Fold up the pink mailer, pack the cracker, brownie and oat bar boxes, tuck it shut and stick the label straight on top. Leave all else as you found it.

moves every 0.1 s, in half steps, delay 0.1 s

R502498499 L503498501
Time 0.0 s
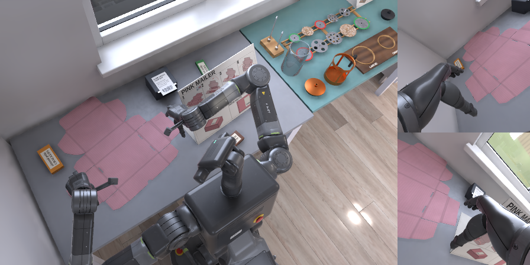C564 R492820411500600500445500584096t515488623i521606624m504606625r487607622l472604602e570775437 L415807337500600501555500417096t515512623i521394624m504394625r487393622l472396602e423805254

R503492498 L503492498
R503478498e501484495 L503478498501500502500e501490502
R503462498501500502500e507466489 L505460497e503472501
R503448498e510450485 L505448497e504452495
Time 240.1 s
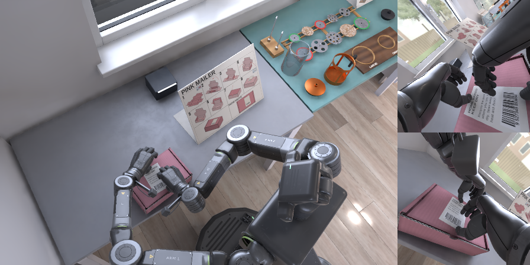C564 R481837353478595522446469578034t515522624i521571626m504572625r487572622l472574609e556802384 L468835375516591537464541416035t515478624i521428625m504428626r488427622l473425609e460766271

R498500509 Lt500506501
R498500509
hold
Rt499503500
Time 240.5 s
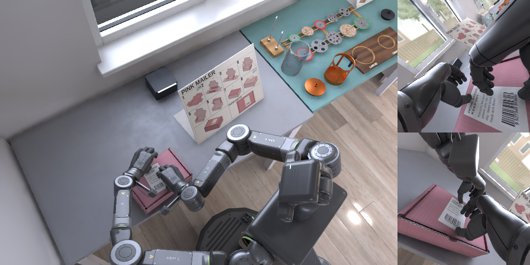C564 R481837354478595522446469578036t515520625i521571626m504572625r487572622l472574609e556801385 L468835375516591537463541416035t515478625i521428625m504428626r488427622l473425609e460766271

Lt500507500
Rt499504500
hold
Rt499505499 Lt501507501
R500502506 Lt501507501
R498500507
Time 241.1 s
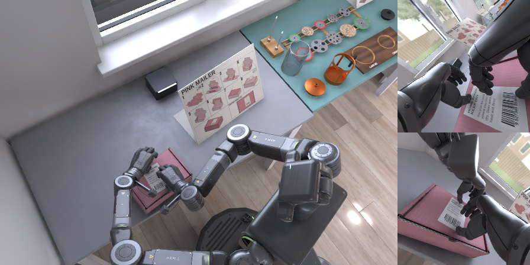C564 R481837355479595522446469578033t515524624i521571626m504572625r487572622l472574609e556801385 L468835375516591538463541416036t514478624i521428625m504428626r488427622l473425609e460766271

Rt500501500 Lt501507501
R499498504e497492503
Rt500499500
hold
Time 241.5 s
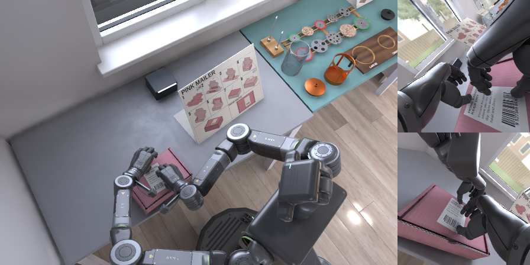C564 R480837356478595523446469578031t514525624i521571626m504572625r487572622l472574609e556801385 L468835375516591537463541416036t515478624i521428625m504428626r488427622l473425609e460766271

R504498499t500498500 Lt501507501
Rt501497501
R502496499 L503504497
R502490499 L503490497
R502484499498500501500 L498474494t501510501i500498500m500498500r500498500l500497500
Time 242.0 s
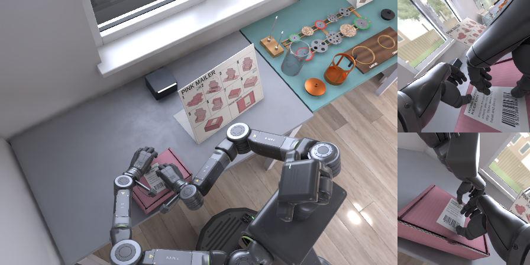C564 R480837356478595523446469578033t515524624i521571626m504572625r487572622l472574609e556800386 L468835375516591537463541416036t515478624i521428625m504428626r488427622l473425609e460766271

R499486502490502493500 L477450478t501507500
R496492507479502485500e496484509 L452434458t500499500i500497500m500497500r500497500l500497500
R494498508472502483500e494474516 L441438446504498499500t499497499i500496500m500497500r500497500l500497500
R495500510473502485500e495470518 L440450442506494498500t499498500i500496500m500496500r500496500l500496500
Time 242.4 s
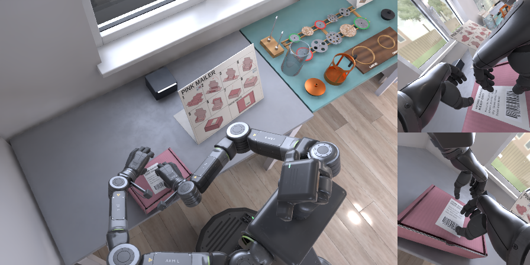C564 R479835356483597516445478581034t515522625i521571626m504572625r487572622l472574609e555799386 L463827371516591538464541416046t516487625i521426625m504426626r488425622l473423609e460760266

R498508507482502489500e495478512 L447460440508492498500t499501500i500496500m500496500r500496500l500496500
R501514504e497486505 L453462437510492497500t500501500i500498500r500498500l500498500
R504520499 L464472433509492495500t500504500i500496500m500496500r500496500l500496500
R502516499 L470474432509492495500t500502500i500498500m500498500r500498500l500499500
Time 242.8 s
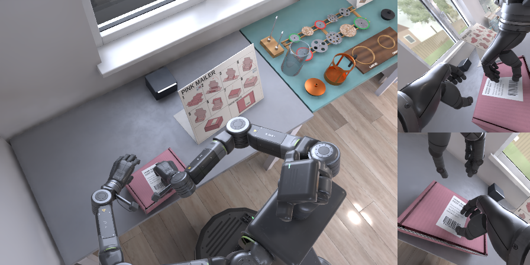C564 R479837357492600503445493583034t515522625i521571626m504572625r487572622l472574609e554794389 L451818359516589543468546417049t515485625i521421625m504421626r488420622l473418609e461758253

R504512501 L477480428510490497500t500506500i500494500m500495500r500494500l500495500
R505508503 L481486433510490497500
R503490503t500499500e493482504 L490492457
R496474499e483462505 L497496484i500499500
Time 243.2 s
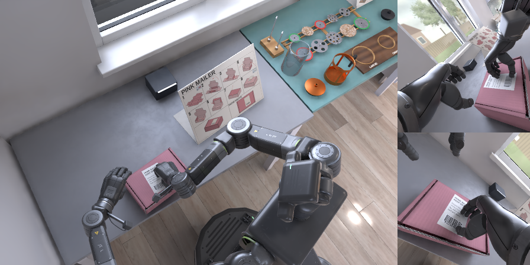C564 R479838357491600503445493583033t516523624i521571626m504572625r487572622l472574609e555795389 L445814344515585550475552419060t515491625i521416625m504416626r487415622l472413609e464759238

R467474480e466464475 Le499492502
R444492464e456480442 L502498501
R453508468
R481514485
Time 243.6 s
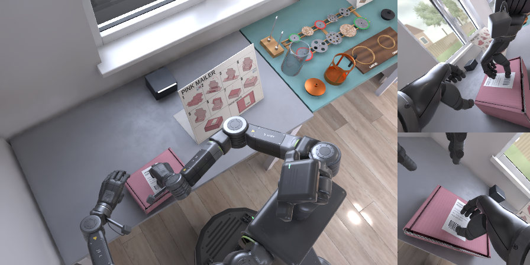C564 R473835353492600503445493583035t515522625i521571626m504572625r487572622l472574609e549789385 L445814343515585551476553419062t515492625i521415625m504415626r487414622l473412609e465759237

R501518498
R505516503
R503512503
R503508503
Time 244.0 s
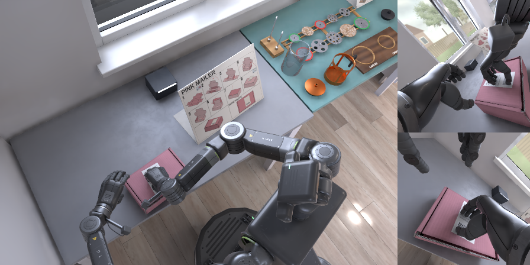C564 R470838351491600503445492583035t515522624i521571626m504572625r487572622l472574609e548790381 L445814342515585551476553419062t515492625i521415625m504415626r487414622l473412609e465759237

R502490501t499501500
R500474506
R482474532
R470488556
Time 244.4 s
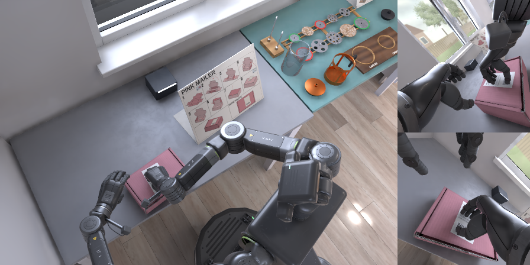C564 R470836352492600503445493583034t515522624i521571626m504572625r487572622l472574609e548789382 L444814342515585551476553419062t515492625i521415625m504415626r487414622l473412609e465759237

R476504546
R491514519e498498501
R501520502
R504516499
